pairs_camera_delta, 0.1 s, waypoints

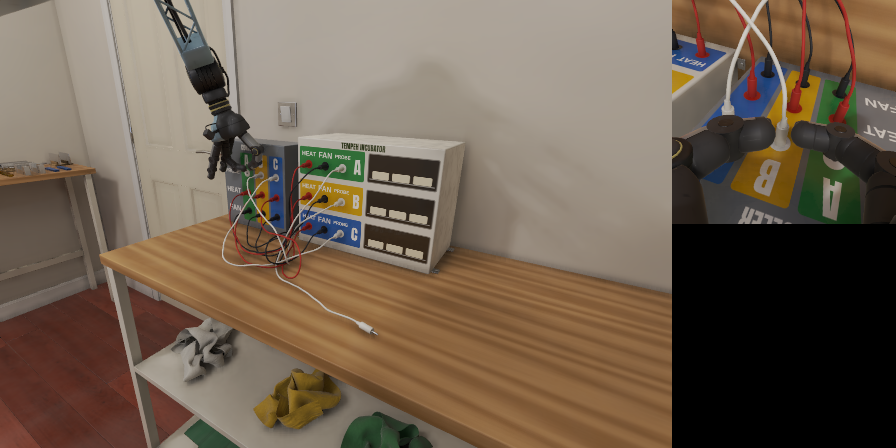R -270 -167 1015, 31 86 41, -87 9 48, 12, tips 0 -19 158, 30 126 155, 0 16 159, -30 127 154. Camera 1222, 3 -94 -33

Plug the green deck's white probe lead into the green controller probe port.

position x=-3 y=-7 z=-52 rotation rx=+0.0 ry=+0.2 rz=+0.0 grip=+5 thumb thumb_x=+0 thumb_y=-2 thumb_z=+0 index index_x=+0 index_y=-1 index_z=+1 middle middle_x=+0 middle_y=+2 middle_z=+0 ring ring_x=+0 ring_y=-2 ring_z=+2
